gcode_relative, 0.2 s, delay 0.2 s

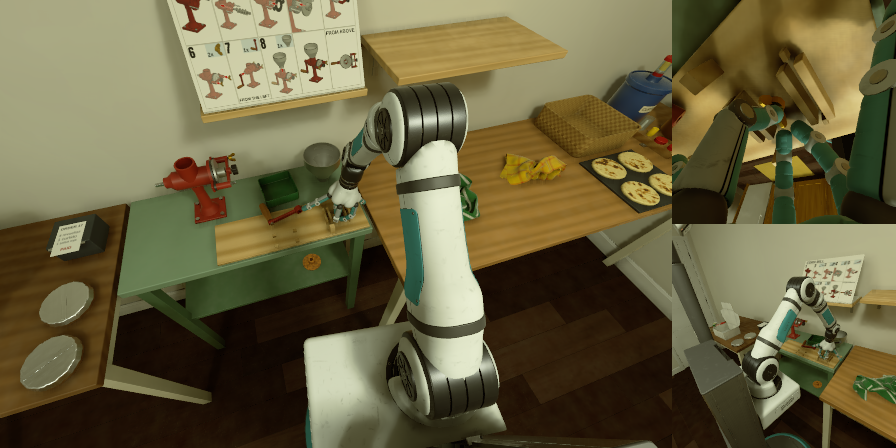R 599 72 24, -3 21 -98, -99 -17 0, 14, tips 0 -15 146, 110 -36 132, 9 12 147, -9 12 146, -112 -37 129. Base. Head -9 54. Camera 15 175 789, 58 -10 -81, -16 -99 0

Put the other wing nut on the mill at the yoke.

G91 G1 X-12.6 Y-4.6 Z0.0 A0.0 B0.0 C0.0 S14.9
